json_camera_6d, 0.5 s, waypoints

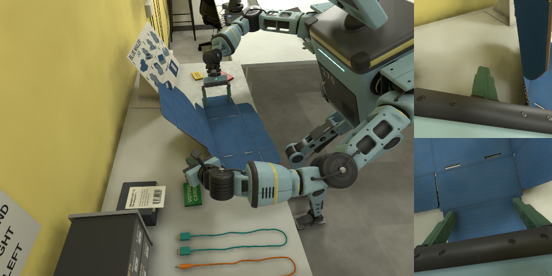R 52 -178 1186, 13 96 23, -98 17 -13, 106. L -61 82 852, -49 -22 84, 83 -42 37, 0. Base. Camera 1527, -3 -71 -70
{"right": {"position": [0.052, -0.178, 1.186], "rotation": [0.165, 0.210, -0.964, -0.977, 0.168, -0.131], "gripper": 0.106}, "left": {"position": [-0.061, 0.082, 0.852], "rotation": [-0.269, -0.881, -0.389, 0.830, -0.417, 0.370], "gripper": 0.000}, "base": [0.000, 0.000, 0.000]}

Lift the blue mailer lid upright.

{"right": {"position": [0.054, -0.163, 1.205], "rotation": [0.146, 0.239, -0.960, -0.982, 0.150, -0.112], "gripper": 0.106}, "left": {"position": [-0.035, 0.027, 0.856], "rotation": [-0.169, -0.871, -0.461, 0.911, -0.316, 0.264], "gripper": 0.000}, "base": [0.000, 0.000, 0.000]}
